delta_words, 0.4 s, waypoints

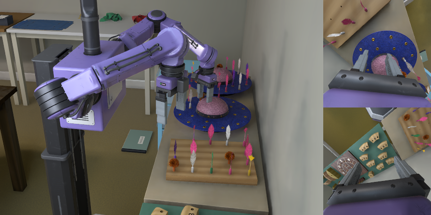R 31 526 1002, 0 100 0, 54 0 84, 94. L 201 769 1616, 0 100 1, -61 -1 79, 50. Base. Camera 965, 0 45 89, 100 0 0

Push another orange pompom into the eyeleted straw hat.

R right 0 tipaway 0 L right 51 down 18 near 176 tipnear 1 B500500500
